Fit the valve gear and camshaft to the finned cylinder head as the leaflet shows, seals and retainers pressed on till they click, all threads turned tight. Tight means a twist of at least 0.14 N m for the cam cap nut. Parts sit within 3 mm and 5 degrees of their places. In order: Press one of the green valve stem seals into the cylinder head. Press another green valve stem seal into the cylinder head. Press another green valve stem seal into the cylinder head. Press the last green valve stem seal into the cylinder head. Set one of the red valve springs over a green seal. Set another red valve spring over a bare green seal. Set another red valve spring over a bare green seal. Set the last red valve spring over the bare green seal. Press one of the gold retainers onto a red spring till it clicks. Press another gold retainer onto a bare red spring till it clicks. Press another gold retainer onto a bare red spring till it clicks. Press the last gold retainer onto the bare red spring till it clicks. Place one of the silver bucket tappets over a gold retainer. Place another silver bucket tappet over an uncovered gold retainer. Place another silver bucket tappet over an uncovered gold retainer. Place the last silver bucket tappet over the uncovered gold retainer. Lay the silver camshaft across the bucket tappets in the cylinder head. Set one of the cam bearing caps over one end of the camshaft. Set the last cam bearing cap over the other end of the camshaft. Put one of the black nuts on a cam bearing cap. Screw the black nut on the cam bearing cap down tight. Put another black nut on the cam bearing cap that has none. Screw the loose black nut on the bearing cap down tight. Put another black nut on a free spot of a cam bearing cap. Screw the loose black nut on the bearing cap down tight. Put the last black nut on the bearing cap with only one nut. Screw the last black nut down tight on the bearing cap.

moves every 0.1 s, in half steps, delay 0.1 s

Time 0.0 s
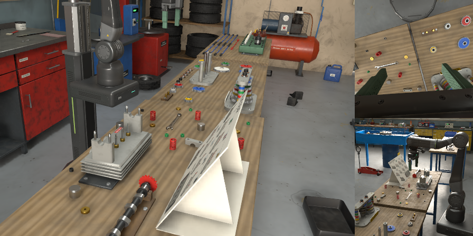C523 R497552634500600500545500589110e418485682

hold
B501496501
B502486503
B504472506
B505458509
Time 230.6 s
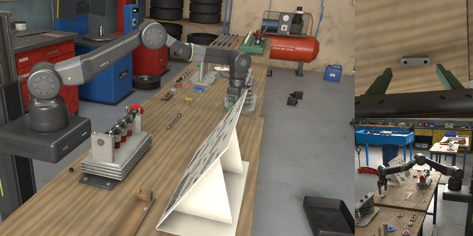C523 R569632575500600500544500590088e479550565

R496512504500504500500
R494528506500510500500
R494536506500510500500
R496536504500506500500
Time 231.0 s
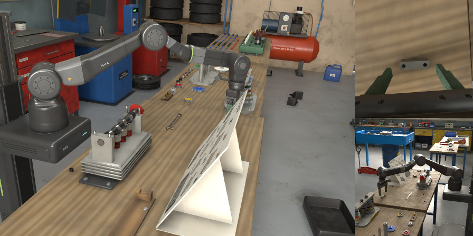C523 R568636576500600500548500588088e479552566

R496534502
R496530498
R498514498
hold
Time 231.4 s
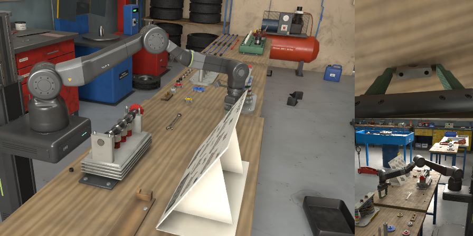C523 R568644576500600500549500587088e481555567

hold
R498498498500500500460
R498498498500500500460
R498498498500500500460
hold
R498498500500500500460
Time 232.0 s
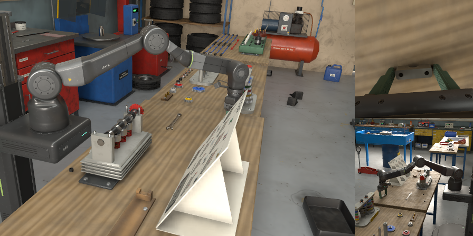C523 R568644576500600500549500587067e481555567

R498498500500500500490
R498498498500500500490
R498498498500500500490
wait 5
R496478498
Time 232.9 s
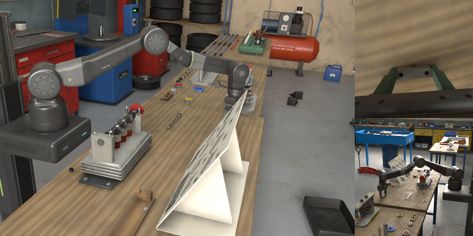C523 R568644576500600500549500587067e481556567

R494456496500502500500
R476436487500508498500
R451432471500518500500
R427438456500526500500
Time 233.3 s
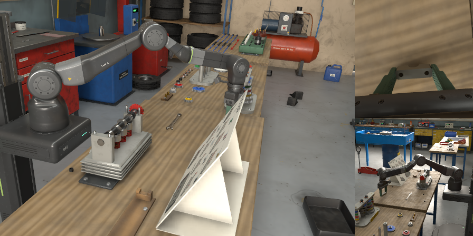C523 R567637575500600500551500586067e478549566

R412454447500532500500
R406462445500534500500
R404462445500536502500
R404462443500536502500
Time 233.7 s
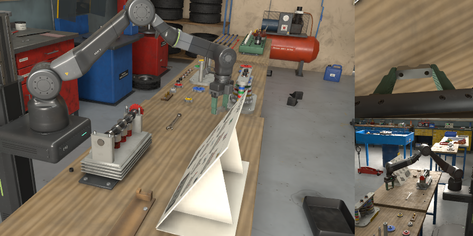C523 R550626565501600500569499572067e466527560

R406464443500536502500
R406464445500534502500
R406462445500534500500
R406462445500536500500
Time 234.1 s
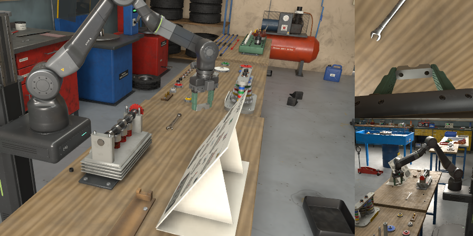C523 R528618552500600500587500549067e447507551

R406462443500536502500
R406464443500534502500
R406464445498534500500
R406464445498536500500
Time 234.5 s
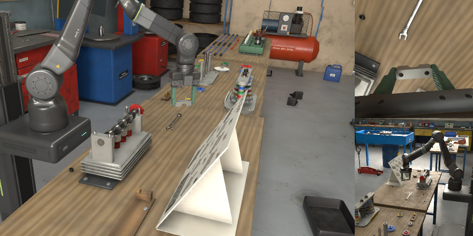C523 R510611542500600501596500528067e435498546

R406462445500536502500
R406462445500534502500
R406464445500534502500
R406464445500536500500
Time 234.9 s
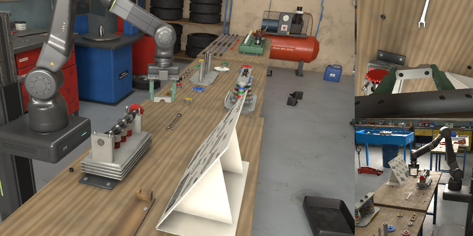C523 R488602528500600500600500499067e411489539

R408468447500534500500
R421484452498528502500
R439506462498522502500
R467526479500514502500
